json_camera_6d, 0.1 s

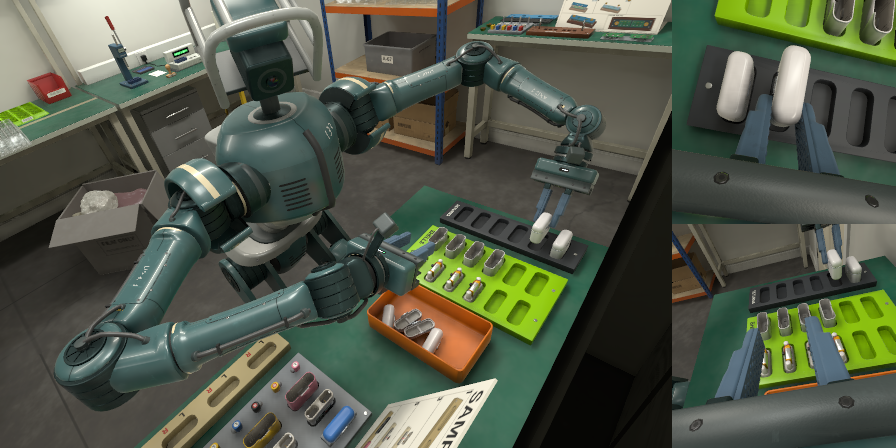R 136 34 651, 68 -26 69, 73 34 -59, 36. L 449 -9 821, -28 94 19, -73 -34 60, 21. Base. Camera 643, -15 -76 -63
{"right": {"position": [0.136, 0.034, 0.651], "rotation": [0.083, -0.903, -0.422, 0.728, 0.344, -0.593], "gripper": 0.036}, "left": {"position": [0.449, -0.009, 0.821], "rotation": [-0.627, -0.032, -0.779, -0.725, -0.342, 0.597], "gripper": 0.021}, "base": [0.000, 0.000, 0.000]}

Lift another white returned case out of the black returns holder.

{"right": {"position": [0.139, 0.033, 0.655], "rotation": [0.082, -0.903, -0.422, 0.730, 0.343, -0.591], "gripper": 0.036}, "left": {"position": [0.412, -0.026, 0.791], "rotation": [-0.612, -0.072, -0.788, -0.726, -0.344, 0.595], "gripper": 0.000}, "base": [0.000, 0.000, 0.000]}
